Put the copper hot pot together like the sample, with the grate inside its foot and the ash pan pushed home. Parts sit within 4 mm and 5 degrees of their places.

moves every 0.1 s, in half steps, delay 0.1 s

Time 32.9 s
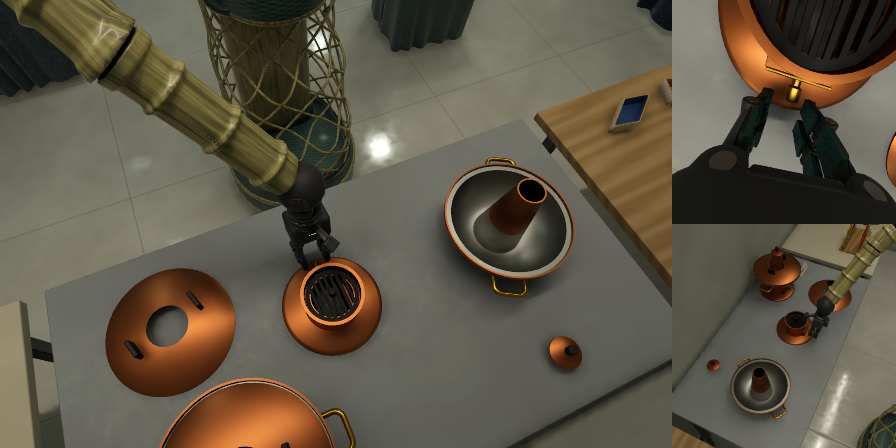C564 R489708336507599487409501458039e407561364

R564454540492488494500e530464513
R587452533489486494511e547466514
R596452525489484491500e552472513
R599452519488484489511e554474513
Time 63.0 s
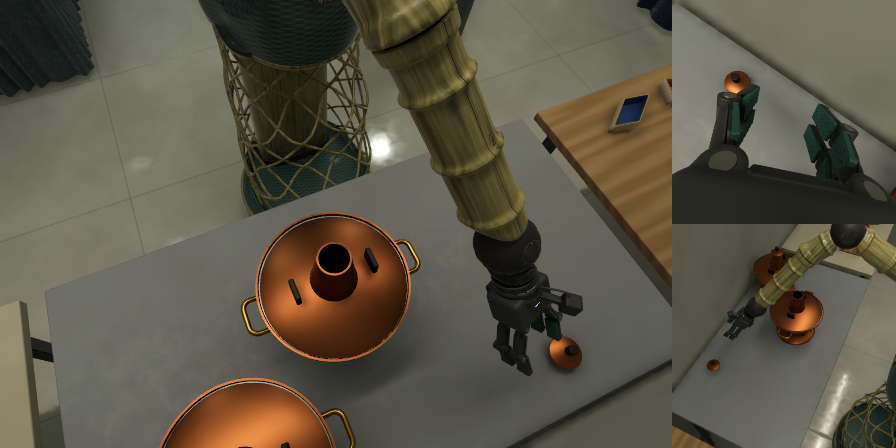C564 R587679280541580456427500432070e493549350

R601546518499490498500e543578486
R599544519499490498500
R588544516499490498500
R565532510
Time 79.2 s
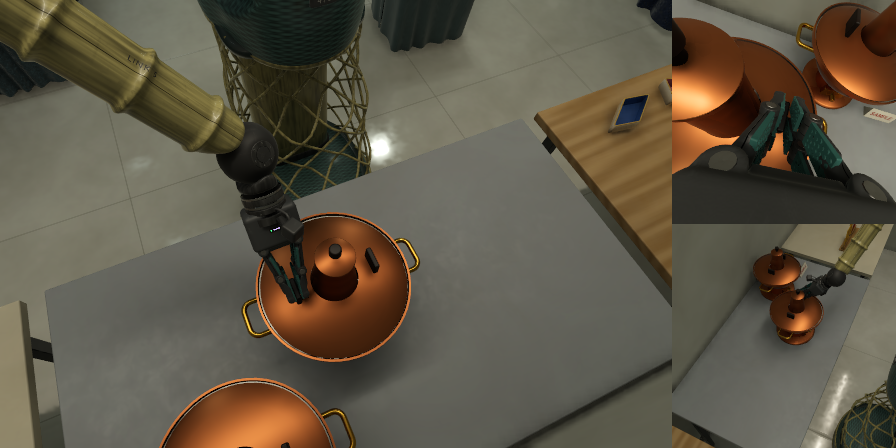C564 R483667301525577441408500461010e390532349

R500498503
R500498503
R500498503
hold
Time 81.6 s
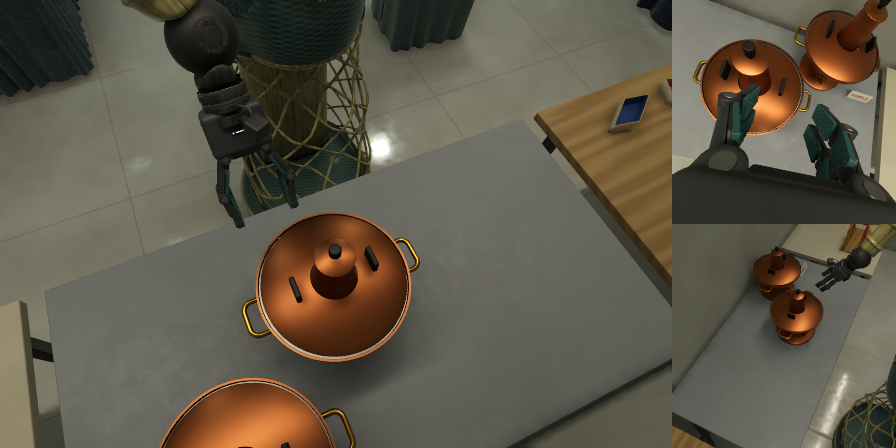C564 R472634322523582447408500460070e390496393

hold
hold
hold
hold
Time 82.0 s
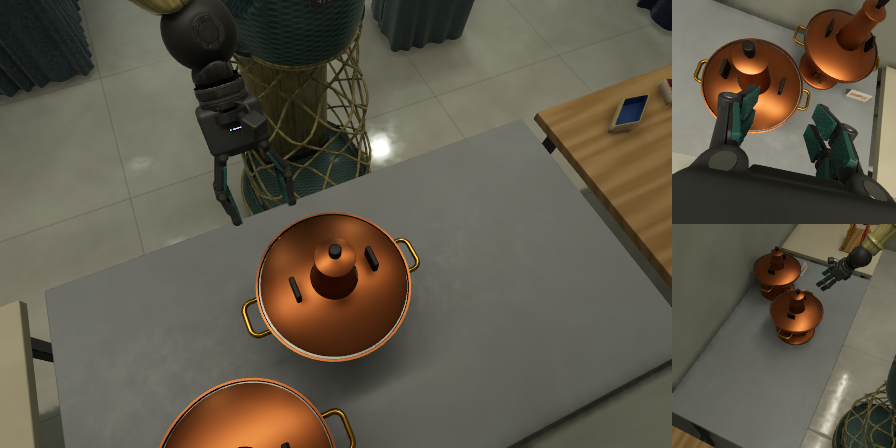C564 R472634322523582447408500460070e390496393

hold
hold
hold
hold
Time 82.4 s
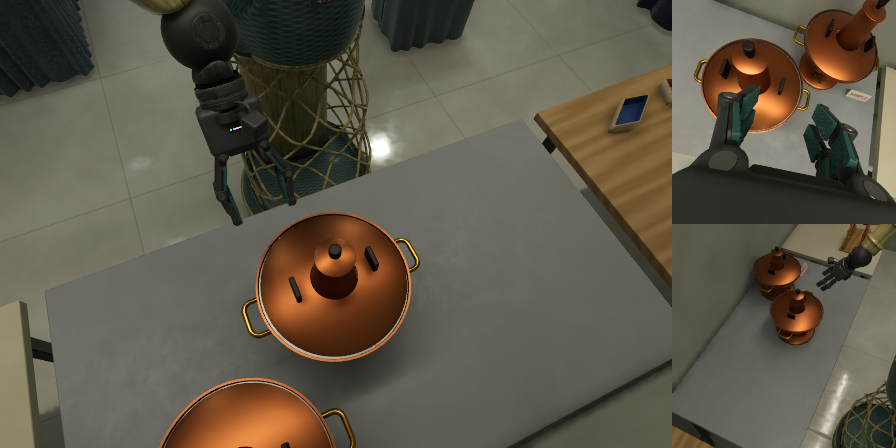C564 R472634322523582447408500460070e390496393

hold
hold
hold
hold
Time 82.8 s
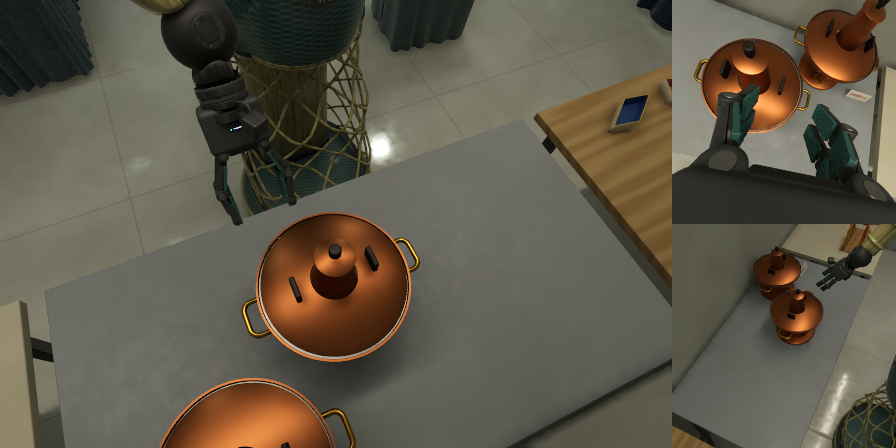C564 R472634322523582447408500460070e390496393

done
